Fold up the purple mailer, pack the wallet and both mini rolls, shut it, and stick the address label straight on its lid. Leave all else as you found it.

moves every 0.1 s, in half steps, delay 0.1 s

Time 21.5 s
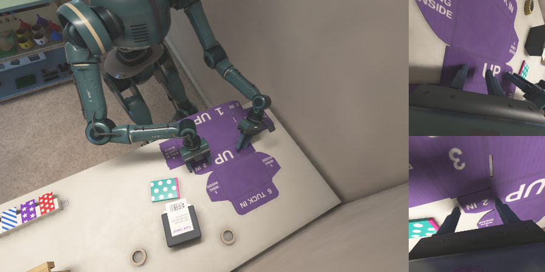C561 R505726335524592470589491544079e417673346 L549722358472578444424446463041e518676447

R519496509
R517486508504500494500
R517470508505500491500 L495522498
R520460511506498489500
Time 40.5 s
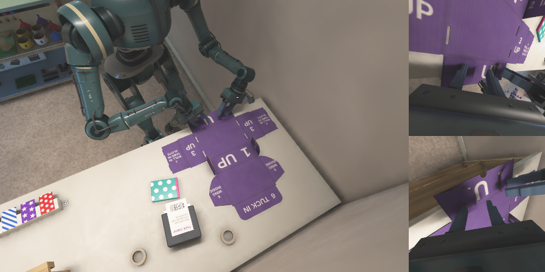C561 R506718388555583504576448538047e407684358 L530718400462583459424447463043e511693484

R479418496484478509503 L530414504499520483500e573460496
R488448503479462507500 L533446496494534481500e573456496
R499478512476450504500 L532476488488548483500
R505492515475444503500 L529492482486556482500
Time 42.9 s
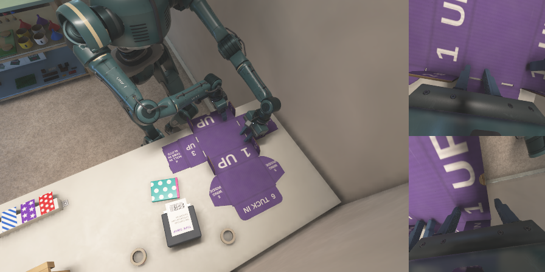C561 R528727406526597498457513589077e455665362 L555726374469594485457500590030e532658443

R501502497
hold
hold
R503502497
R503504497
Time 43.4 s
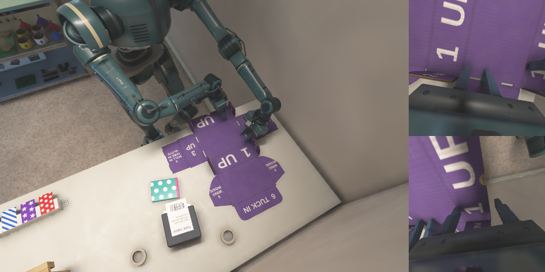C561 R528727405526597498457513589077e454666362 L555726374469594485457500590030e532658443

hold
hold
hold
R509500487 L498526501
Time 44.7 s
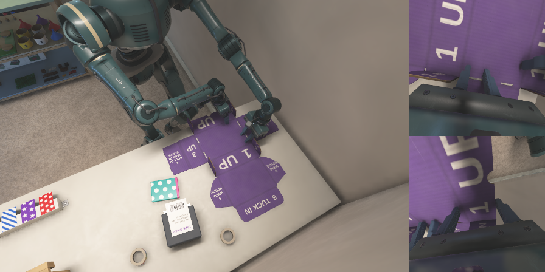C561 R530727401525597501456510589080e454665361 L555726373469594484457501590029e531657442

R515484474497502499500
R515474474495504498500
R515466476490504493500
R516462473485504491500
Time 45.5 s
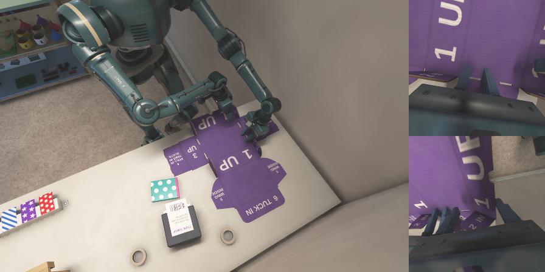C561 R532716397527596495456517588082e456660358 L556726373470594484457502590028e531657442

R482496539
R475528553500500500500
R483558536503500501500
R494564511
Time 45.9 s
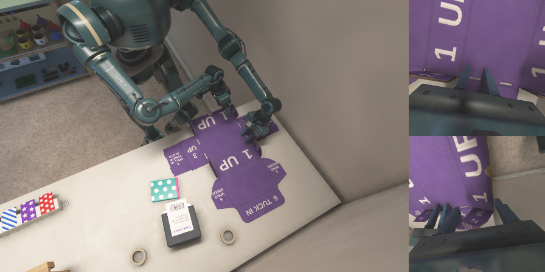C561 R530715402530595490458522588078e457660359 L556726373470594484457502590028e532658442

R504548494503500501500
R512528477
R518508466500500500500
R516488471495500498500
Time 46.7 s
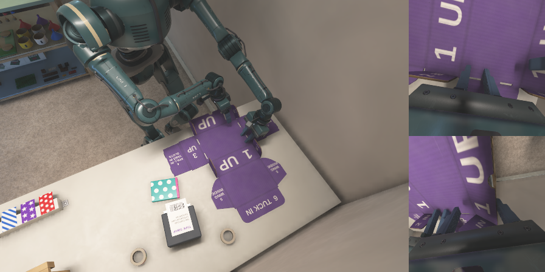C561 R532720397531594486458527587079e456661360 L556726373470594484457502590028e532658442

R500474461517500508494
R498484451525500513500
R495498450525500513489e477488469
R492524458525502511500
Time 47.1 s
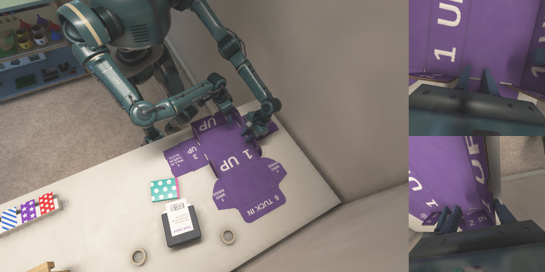C561 R532714390528596494457518588071e454658354 L555726373470594484457502590028e531658442

R491548469522502510489
R493560484515500509500
R498558495507500506500
R501554502
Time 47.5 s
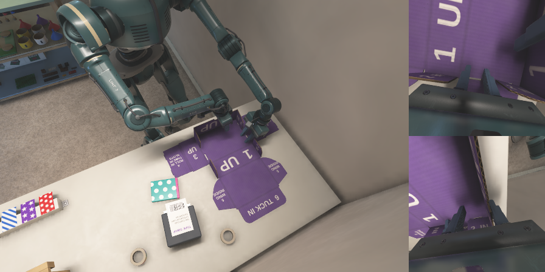C561 R530721384521597509457501590053e450660352 L555726373470594484457502590028e532658442

R500544500
R499528498
R499524498
hold
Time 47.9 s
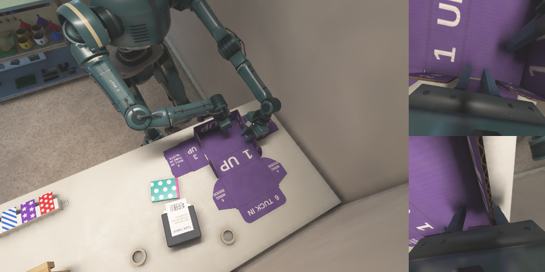C561 R530727385521597509457501590052e450663354 L555726373470594484457502590028e531658442

hold
R496522506 L490532518
R492522512 L485530526
R486522524 L481530535
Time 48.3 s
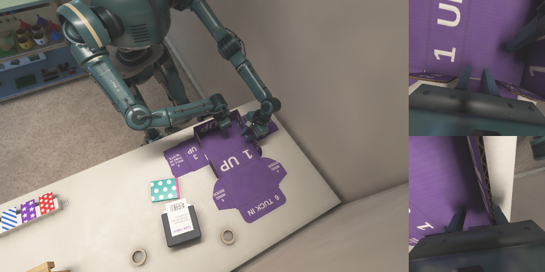C561 R530727385522597508457503590053e450663354 L555726373470594483457502590027e532659443

R483522530 L478532543
R481522535 L479532540
R482522532 L480532538
R485522526 L483532532
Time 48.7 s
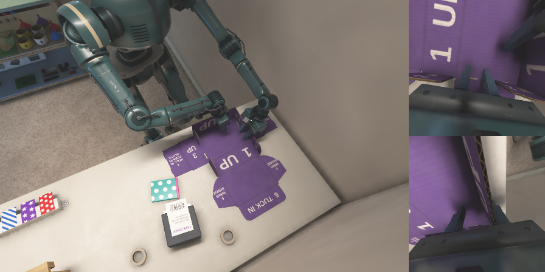C561 R528727388522597506457504590055e449664354 L553726377470594483457503590027e533665452

R489522520 L486532524
hold
hold
R498522505509498505491 L501484497508494499504
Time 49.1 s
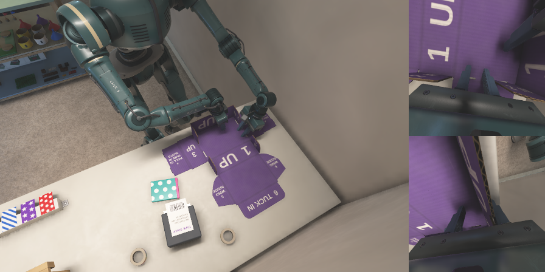C561 R527727390522597506457504590055e449664355 L552726380470594483457503590027e534668455

R502522499509498505485 L509436481510490493512
R504522494 L518396466502490486500
R503522497 L518398477498494481514
R503522497 L522434477496496482500
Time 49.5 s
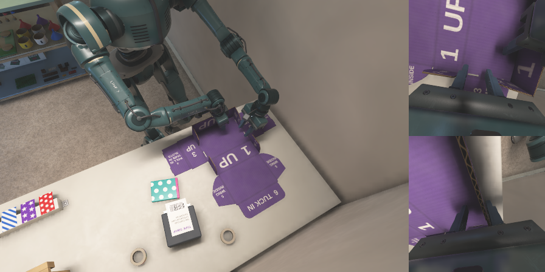C561 R528727389522597507457503590041e449664355 L553715376476596485452501588039e536664453

L528474470496498486519
L531498462495500489500
L531508462495500489519
L531516462494498487500
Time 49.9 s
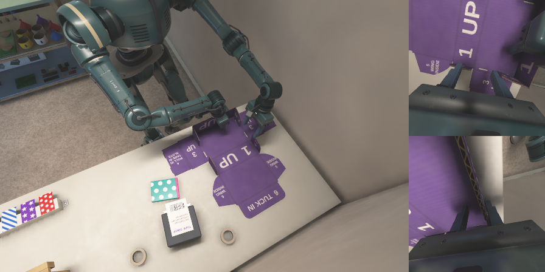C561 R528727389521597508457502590039e449664355 L558705371487598482451510587066e537659449

L532524464494498487519
L530544473495498489500
L526562484497498488507
L516572497500498489500
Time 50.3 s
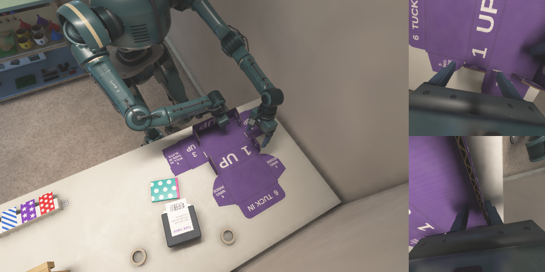C561 R528727389521597508457502590039e449664355 L564710364496597478452517586094e534655443

L507564506500500491500
L503540507
L503516503
hold
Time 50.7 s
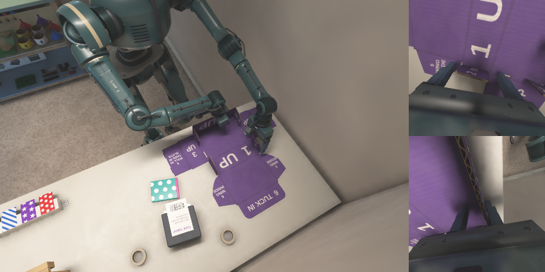C561 R528727389521597508457502590039e449664355 L566722364502598478453520586096e532658443

hold
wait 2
L501504497
L503506497
hold
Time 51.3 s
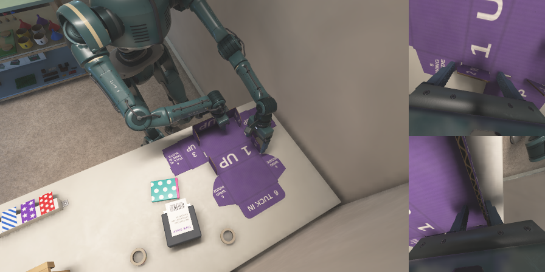C561 R528727389521597508457502590039e449664355 L566722364502597478453521586096e531658442

hold
hold
L499502507500498500500
L495498518
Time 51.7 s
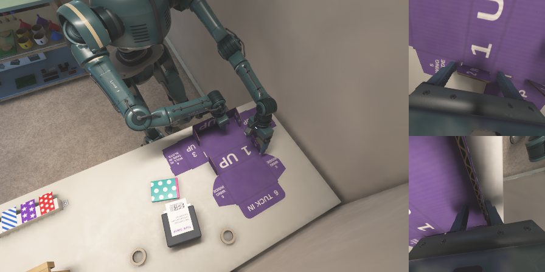C561 R528727389521597508457502590039e449664355 L566722364502597478453521586096e531658442

L493486527503500503500
L488472527507500506494
L485466531515500509500
L481466537521500512491
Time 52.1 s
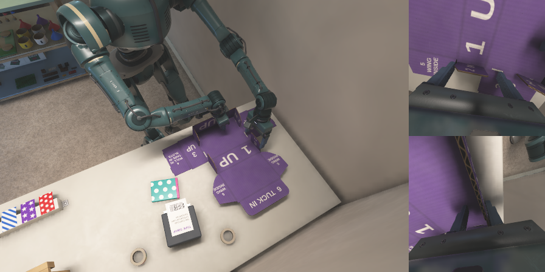C561 R528727389521597508457502590039e449664355 L564717369501598480452518586093e534661448

L480474539524500514500
L482484539526502515495
L484494538524502514500
L483500536520500511500
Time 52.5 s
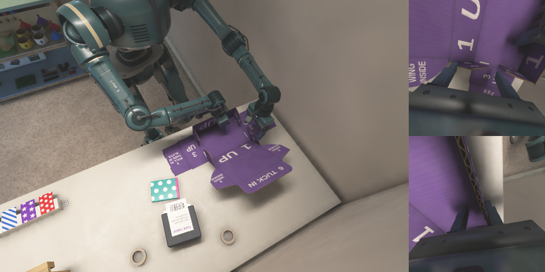C561 R528727389521597508457502590039e449664355 L561709375494600493451503587086e536658448

L482506539515500509500
L482512539511500506500
L483520536509500505500
L484524533
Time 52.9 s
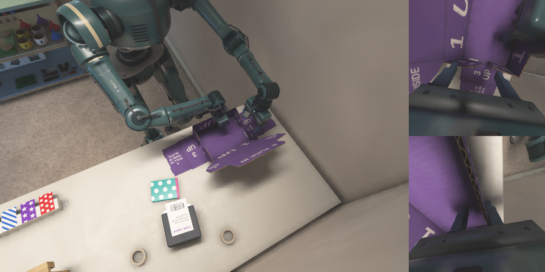C561 R528727389521597508457502590039e449664355 L557707381491600499451497587085e537660451

L486528528503500503500e504518529
L491532524500498500495
L496534515500498500500
L499534507500500500500
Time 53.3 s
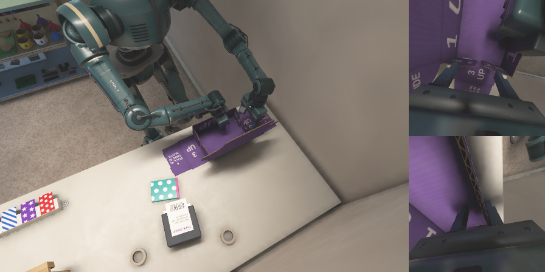C561 R528727389521597508457502590040e449664355 L555709386492600496451500587079e539664458

L502532504503500501500
R501524497503500503500
hold
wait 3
R497476493503494503512
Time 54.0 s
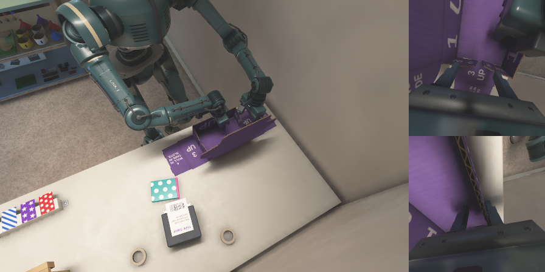C561 R528727389521597508457502590040e449664355 L555709386493600493451503587078e539665461

R489428485503490503518e493466464
R480394480504494500500e482454451
R467398475504506498509e472460451
R457428467504530500500
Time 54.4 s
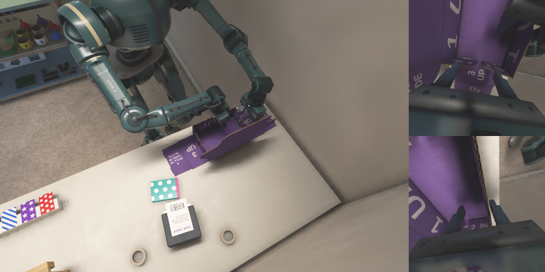C561 R526714386520597510453501588058e447658349 L555709386493599493452503587079e539666461

R449462459505550502500
R447486456505562502500
R449496455503562503504 L501530502
R452500456503562503500
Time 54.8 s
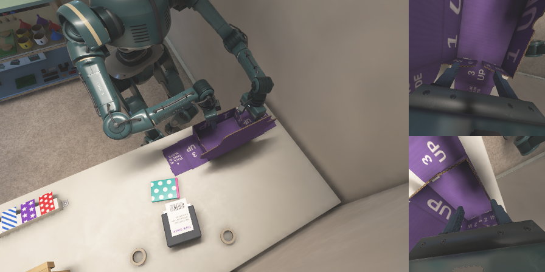C561 R515703379523597506483498599061e437656341 L555709386493600493452503587079e539666461

R450502457504564505500
R450502457504564505500
R450500457503562503504
R450500457503562503500
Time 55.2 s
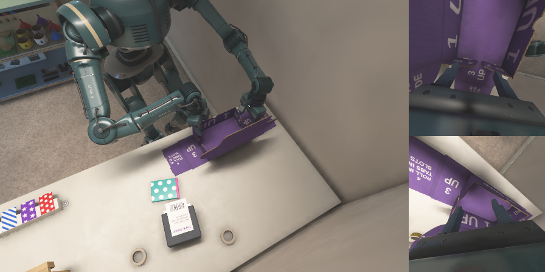C561 R504702370522597498529496596065e426658338 L555709386493600493451503587078e539665461

R450502457504562505500e457498491
R446506454504564505500e452496491
R444512448503562503506
R437530438504552500500
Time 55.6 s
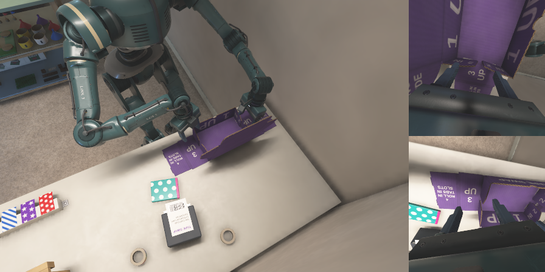C561 R492702361518598491569494572069e415658336 L555709386493600493451503587078e539665461

R433548429504538498503
R438568431504522498500
R453580440503508497500
R471578460
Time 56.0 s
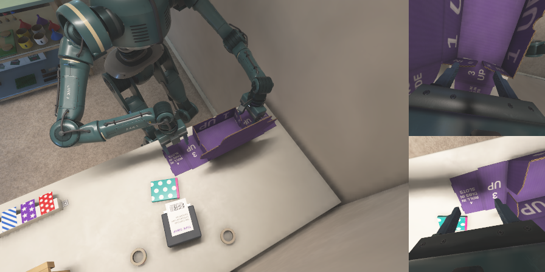C561 R478711347515598489587492549078e398658335 L555709386493600493451503587079e539665461

R490566483502498499500
R500552496
R504542498500500500500
R502526499
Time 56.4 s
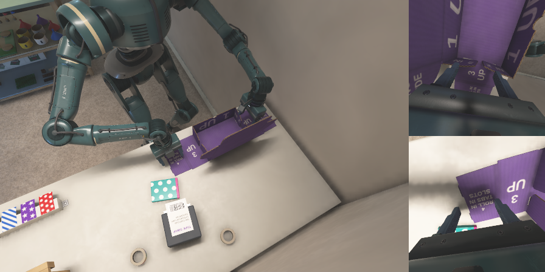C561 R474724342517598490587490549078e392660337 L555709386493600493451503587079e539665461

hold
hold
R517508512
R528504523
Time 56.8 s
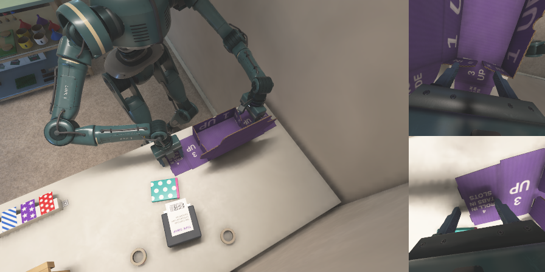C561 R474726342516598488587492549078e393660338 L555709386493600493451503587078e539665461

R531504525e524508500
R524502515
R517496508
R514486507505500496500
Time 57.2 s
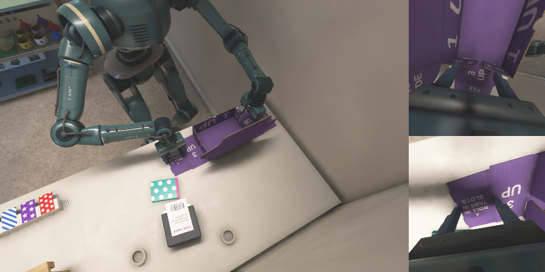C561 R478726345515598488587492549080e397662338 L555709386493600493451503587078e539665461

R516470506
R521458508
R531452515
R539452520
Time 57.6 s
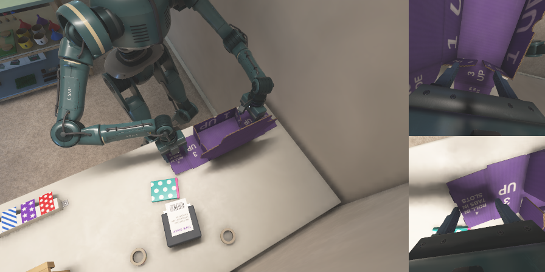C561 R479721346516598489587491548080e398661337 L555709385493600493451502587078e539665460

R544460524503498492500
R544466524506498489500
R543478522509500485500
R539486520510500482500
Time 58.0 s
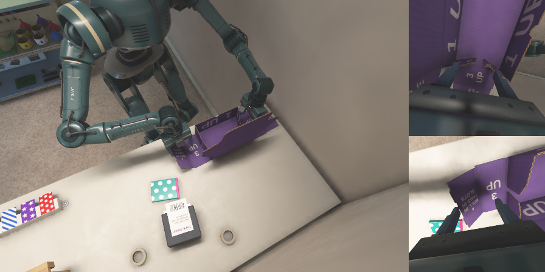C561 R485712349518598490587489549080e403660336 L555709386493600494451502587078e539665460

R528496514509498485500
R511502504507498490486
R482506489
R455504474503500497478
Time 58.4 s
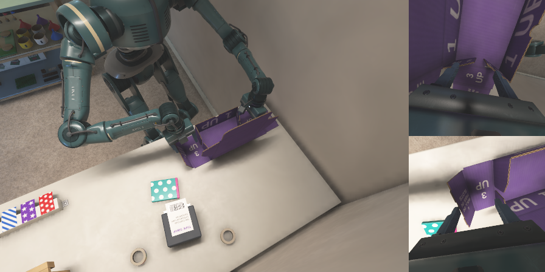C561 R489708351524597494586481548076e404660336 L555709386493600494451502587078e539665460

R442500464503500497500
R442498464502500495485
R449506468502500495500
R457512473506500493485
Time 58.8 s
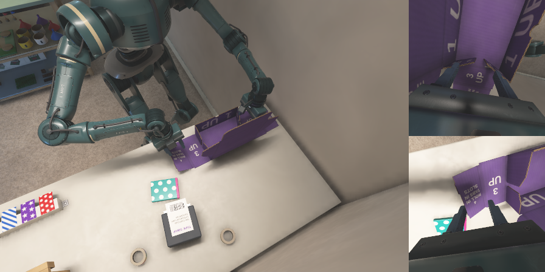C561 R478708345527596495585479548046e390655335 L555710386492600494451502587078e539665460

R463518475507500490500
R463522477506500489484
R468524482506500489500
R473528484508500488486
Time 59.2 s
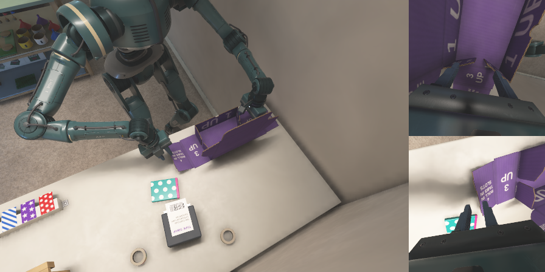C561 R469711340534594499583471547022e377649337 L555709386493600494451502587078e539665460

R484542488512500482500
R495552494513500479490
R501548497512500482500
R502536499509500485500
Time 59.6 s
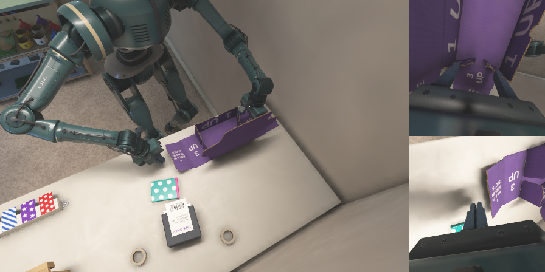C561 R465719338545589505579457545000e370646339 L555709386493600494451502587078e539665460

R502520499505500491500e498498501
R502508499
hold
hold
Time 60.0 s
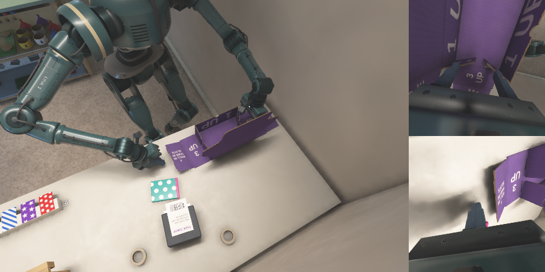C561 R465724338552585509575450543000e369646340 L555709386493600494451502587078e539665460

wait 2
R503500501
R503502503
R503502501
hold
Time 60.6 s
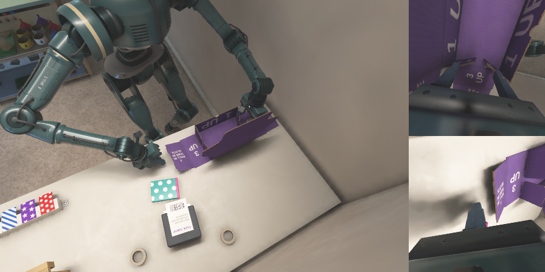C561 R465724338552585509575450543000e369646340 L555710386493600494451502587078e539665460

hold
R522504510
R542504521
R545494522
R534482518
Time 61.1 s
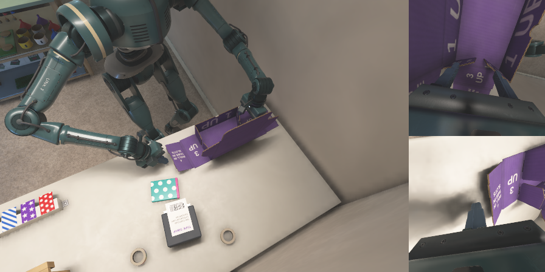C561 R469724341552585509575450543000e372649339 L555710385493600494451502587078e539665460

R532474517
R537472519
R543484522
R549494526500500500512
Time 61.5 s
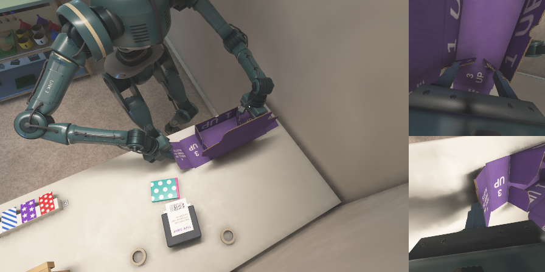C561 R476719344551585509575450543000e376652339 L555710385493600494451502587078e539665460

R546490525
R543480522502500499524
R543472522504500494500
R538472520507500490519
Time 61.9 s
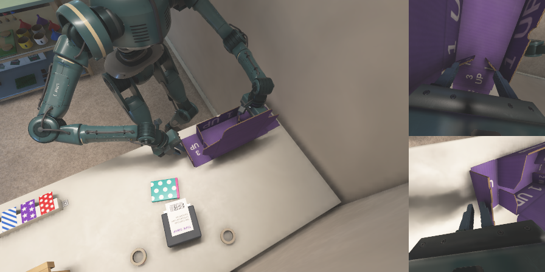C561 R485716349551585509576450542019e383658339 L555710386493600494451502587079e539665460

R538476520510500484500
R540480521511500480518
R538486520510500482500
R532488517508498488517
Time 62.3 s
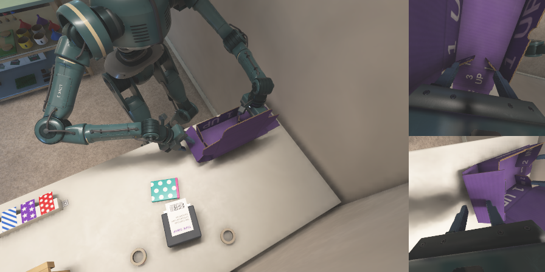C561 R493710354560579513570440539046e386660339 L555710386493600494451502587079e539665460

R525494513503498497500
R523496512498500505500
R524502514491500515500
R528508514488500523489e566512495
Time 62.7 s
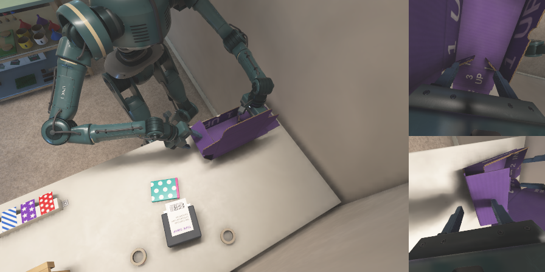C561 R498708357563576515568437538063e390663340 L555710386493600494451502587079e539665460

R532512517484500529500
R534510518483500530500
R525506511487500521500
hold
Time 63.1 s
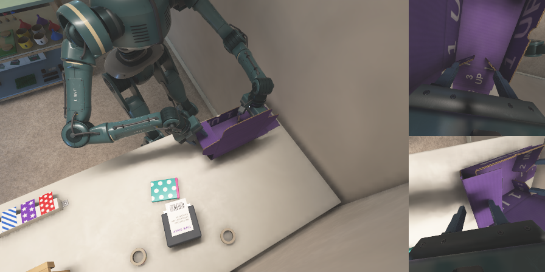C561 R504709360548587507577454543053e406665339 L555710386493600494451502587079e539665460

hold
hold
hold
R513508499491502509497
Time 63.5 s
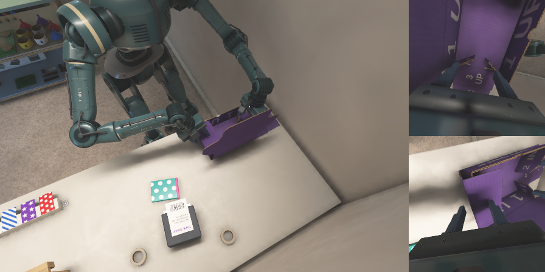C561 R505709361545589505579458544053e409665339 L555710386493600494451502587079e539665460

R522512501481504515500
R529512500475504518496
R527514497473504519492
R521528488464506518500
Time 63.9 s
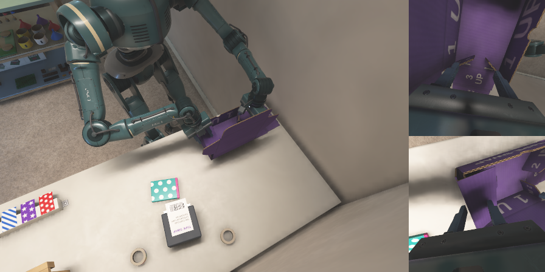C561 R510711361536593492583472547043e418666341 L555710386493600494451502587079e539665460

R517542484457506517495
R513546479455504512500
R509544476459502507494
R504534480474502501500
